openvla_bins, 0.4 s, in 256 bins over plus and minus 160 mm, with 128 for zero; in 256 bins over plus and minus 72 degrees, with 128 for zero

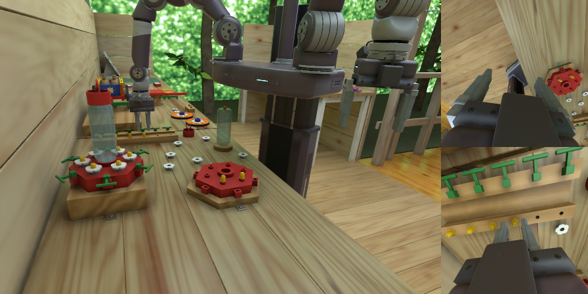R -321 -81 1094, -4 93 37, 94 -9 32, 30. L 307 -50 538, -4 93 36, -98 -11 18, 94. Base. Camera 405, 4 -93 -37

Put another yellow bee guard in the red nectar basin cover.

128 145 132 128 128 128 82 128 128 128 128 128 128 255 128 128 128
